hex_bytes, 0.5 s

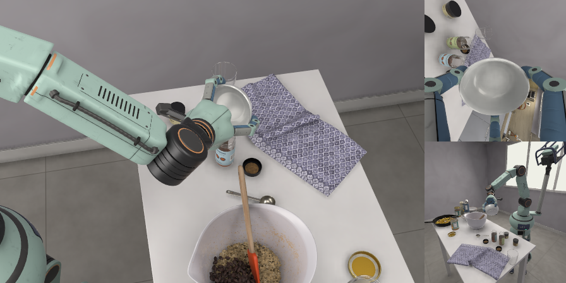R 47 753 618, 35 51 79, 67 -72 17, 98, tips 0 -59 146, 48 27 147, -49 27 146. Camera 1924, 2 81 58, 100 -2 0

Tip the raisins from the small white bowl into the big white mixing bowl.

AEF708CD5D745DA5FB6B180080080080580A80C800800800
